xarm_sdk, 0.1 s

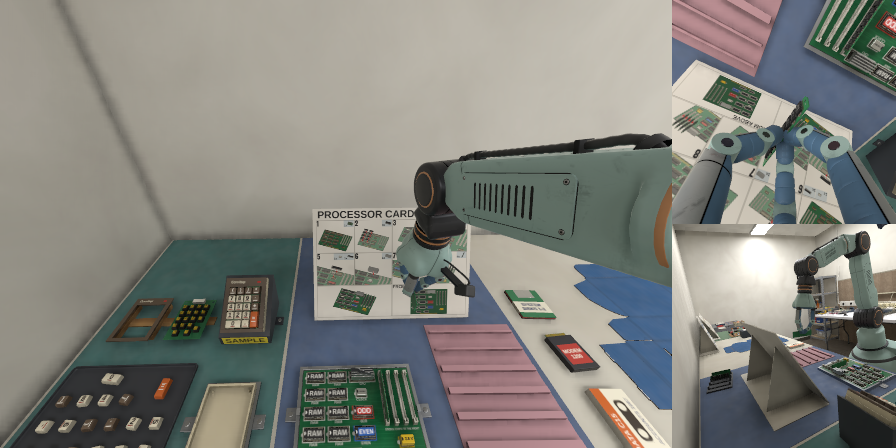R 421 36 202, 17 -2 -98, 9 100 0, 0, tips 0 -9 146, 5 4 146, -5 4 145. Base. Camera 71 207 600, 83 -3 -56, -4 -100 0
arm.set_servo_cartesian([421.0, 36.2, 202.2, -180.0, 10.1, 174.7])
arm.set_gripper_position(0)
arm.move_thumb(0.0, -9.3, 145.7)
arm.move_index(5.0, 4.3, 145.8)
arm.move_middle(-5.1, 4.4, 145.0)
base.move(0.0, 0.0, 0.0)

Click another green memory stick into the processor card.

arm.set_servo_cartesian([374.3, 54.1, 163.7, -179.4, 8.4, 176.5])
arm.set_gripper_position(177)
arm.move_thumb(0.0, 15.2, 129.3)
arm.move_index(-23.4, -13.8, 119.3)
arm.move_middle(22.4, -12.8, 120.5)
base.move(0.1, 0.0, 0.0)
